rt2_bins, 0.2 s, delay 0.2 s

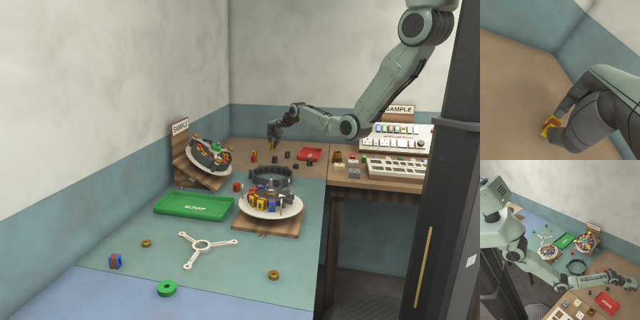R 815 23 40, 23 0 -97, 97 0 23, 8, tips 19 35 149, 22 72 151, 8 53 84, -13 48 75. Base. Camera -581 990 512, 83 -46 -32, -48 -87 0

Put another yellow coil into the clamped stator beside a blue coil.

0 113 137 145 128 128 143 255 128 128 128 128 128 128 128 128 125 128 129 127 128 128 128
